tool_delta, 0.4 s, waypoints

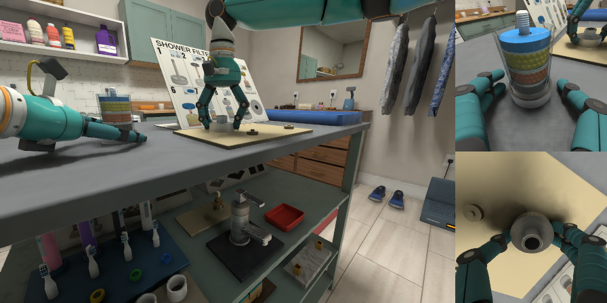R -13 47 455, 0 100 0, -95 0 31, 55, tips 0 -36 145, 12 37 147, -12 36 146. L -216 56 348, 27 30 92, 94 12 -31, 80, tips 0 49 146, 12 -48 147, -12 -48 147. Base. Head -33 15. Camera 955, 0 26 97, 100 0 0

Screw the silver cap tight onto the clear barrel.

R502502455500500495485t500526493i500478495m500479496 L500500500500500500501t500500500i500500500m500500500 E501500
